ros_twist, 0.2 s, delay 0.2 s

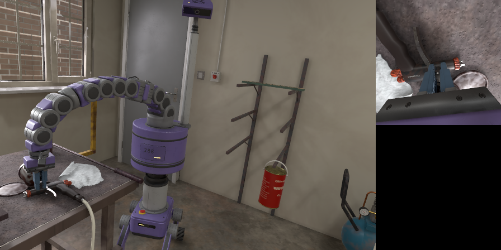R 633 -325 819, 0 0 -100, 81 -59 0, 14. Base. Camera 1438 318 1351, -96 -10 -24, -13 98 11

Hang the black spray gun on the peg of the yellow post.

twist: {linear: {x: 0.004, y: -0.003, z: 0.104}, angular: {x: 0.01, y: 0.01, z: 0.00}}
gripper: {position: 0.000}
cmd_vel: {linear: {x: 0.000, y: 0.000}, angular: {z: 0.00}}
